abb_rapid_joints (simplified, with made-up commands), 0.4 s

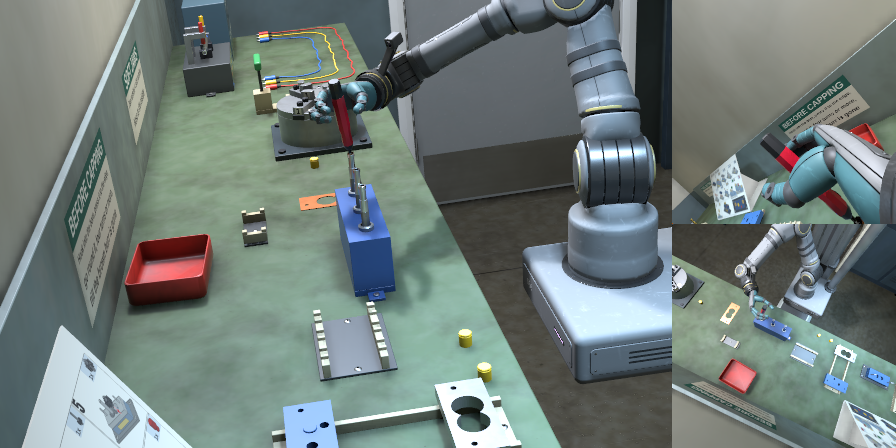R joints 100 28 66 109 69 75 -28, 440 -79 245, 4 100 0, 100 -4 -1, 32, tips 12 17 104, 17 61 106, 4 62 105. Torso joints 466. Base. Camera 513 1243 685, -3 -90 -42, -99 8 -11
MoveAbsJ [100.3,28.1,66.3,108.9,68.7,75.0,-28.3], v10, fine, tool0;
g_MoveTo 32.3;
Set_thumb [12.4,16.8,104.5];
Set_index [17.3,61.5,105.7];
Set_middle [3.5,61.9,105.2];
Set_torso [465.6];
Set_base [0.0,0.0,0.0];

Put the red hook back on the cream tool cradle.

MoveAbsJ [101.8,26.7,66.0,109.3,68.7,74.5,-28.7], v20, fine, tool0;
g_MoveTo 32.1;
Set_thumb [12.5,16.6,104.5];
Set_middle [3.6,61.2,105.1];
Set_base [0.1,-0.1,0.0];
